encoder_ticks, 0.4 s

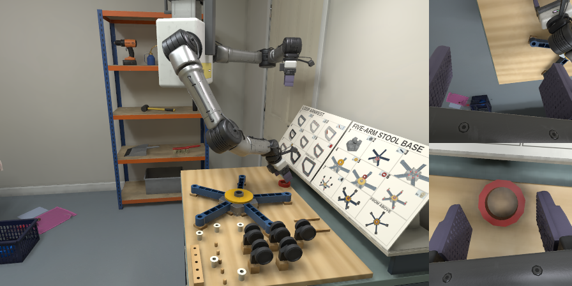R joints 31 21 -75 82 18 -47 -143, 472 -31 892, 44 30 -85, 56 -83 0, 70. L joints 84 36 -77 112 89 -100 75, 470 130 1311, 0 0 -100, 0 -100 0, 94. Torso joints 599. Base. Camera 383 -1243 1406, -19 94 -29, 98 20 1
2404,2290,1190,2983,2249,1517,422,70,2998,2462,1170,3327,3055,907,2905,94,599,0,0,2048

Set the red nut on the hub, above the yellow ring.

2363,2253,1240,2970,2152,1452,548,70,2998,2462,1170,3327,3055,907,2905,94,599,0,0,2048
